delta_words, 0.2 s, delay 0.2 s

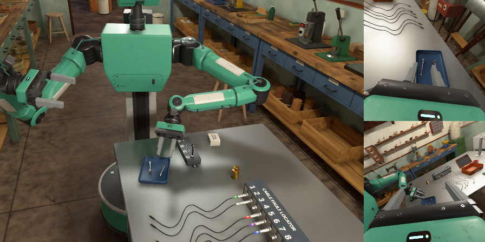R -336 411 843, 99 17 2, -2 20 -98, 110. L -41 722 964, -18 62 -76, -97 0 23, 36. Camera 792, 2 51 86, 100 -4 0

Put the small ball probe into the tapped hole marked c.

R right 0 L left 1 down 7 near 5 close 14
